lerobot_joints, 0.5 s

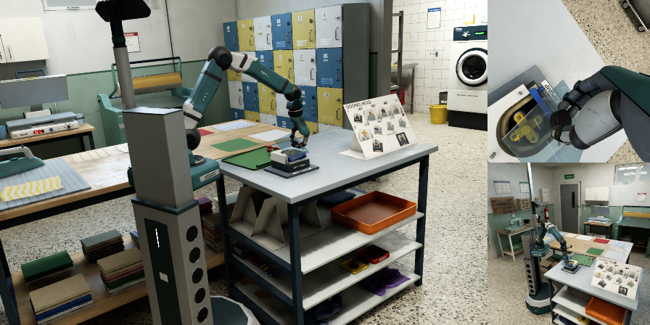R joints 32 24 101 49 64, 511 -237 151, 13 56 -82, -4 -82 -56, 22, tips 15 28 124, 24 64 125, 7 65 125. Torso joints 641. Base. Camera -1038 -1169 624, 74 60 -29, 61 -79 -8
{"j1.pos": 31.9, "j2.pos": 24.4, "j3.pos": 100.6, "j4.pos": 49.4, "j5.pos": 64.2, "grip.pos": 23, "thumb_x.pos": 14.8, "thumb_y.pos": 27.7, "thumb_z.pos": 124.2, "index_x.pos": 23.9, "index_y.pos": 63.7, "index_z.pos": 124.8, "middle_x.pos": 6.5, "middle_y.pos": 65.0, "middle_z.pos": 125.0, "t1.pos": 641.3, "forward.pos": 0.0, "left.pos": 0.0, "turn_left.pos": 0.0}

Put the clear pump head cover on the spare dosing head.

{"j1.pos": 29.1, "j2.pos": 30.4, "j3.pos": 91.2, "j4.pos": 66.8, "j5.pos": 97.3, "grip.pos": 7, "thumb_x.pos": 17.6, "thumb_y.pos": 53.8, "thumb_z.pos": 115.2, "index_x.pos": 22.1, "index_y.pos": 52.2, "index_z.pos": 120.9, "middle_x.pos": 5.6, "middle_y.pos": 50.1, "middle_z.pos": 118.0, "t1.pos": 641.3, "forward.pos": -0.1, "left.pos": 0.0, "turn_left.pos": 0.0}
